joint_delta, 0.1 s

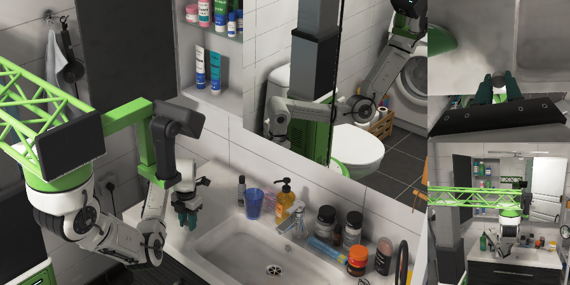R joints -97 31 -32 77 16 -103 -149, 130 519 51, 0 1 -100, 99 15 0, 29. Torso joints 572. Camera 1279 -477 1344, -60 59 -54, 71 70 -2

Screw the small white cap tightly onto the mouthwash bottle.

R499540515512516466531472
